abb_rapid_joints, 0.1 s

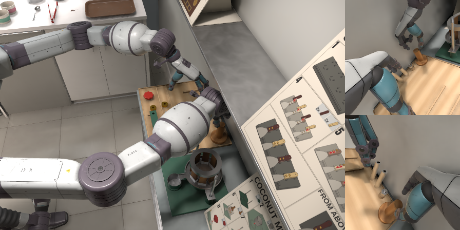R joints 118 19 -91 54 86 -50 7, 1021 -34 141, 3 2 -100, 87 49 4, 28, tips 21 24 153, 22 92 155, 9 54 93. L joints 107 37 -68 84 67 -69 20, 905 134 177, 0 0 -100, -91 42 0, 119, tips 22 16 150, 30 -132 152, 6 -133 153. Torso joints 418. Base. Camera 633 -705 1027, 16 63 -76, 98 -22 2
T_ROB_R: MoveAbsJ [118.3,19.2,-90.6,53.8,85.7,-50.1,6.8], vmax, fine, tool0;
T_ROB_R: g_MoveTo 28.3;
T_ROB_R: Set_thumb [21.2,24.4,153.2];
T_ROB_R: Set_index [21.7,92.0,154.9];
T_ROB_R: Set_middle [8.8,54.2,93.2];
T_ROB_L: MoveAbsJ [107.3,37.0,-68.1,83.7,66.9,-68.6,19.5], vmax, fine, tool0;
T_ROB_L: g_MoveTo 119.0;
T_ROB_L: Set_thumb [21.5,15.8,150.4];
T_ROB_L: Set_index [30.1,-132.5,152.4];
T_ROB_L: Set_middle [5.8,-133.0,153.4];
Set_torso [418.0];
Set_base [0.0,0.0,0.0];

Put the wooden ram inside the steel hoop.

T_ROB_R: MoveAbsJ [117.0,19.1,-90.2,53.1,85.6,-49.3,5.5], vmax, fine, tool0;
T_ROB_R: g_MoveTo 28.4;
T_ROB_R: Set_thumb [21.4,24.6,153.2];
T_ROB_R: Set_index [21.8,91.3,154.9];
T_ROB_R: Set_middle [8.8,54.1,93.3];
T_ROB_L: Set_thumb [21.6,16.7,150.7];
T_ROB_L: Set_index [30.0,-132.6,152.3];
T_ROB_L: Set_middle [5.8,-133.3,153.3];
Set_base [0.1,0.0,0.0];
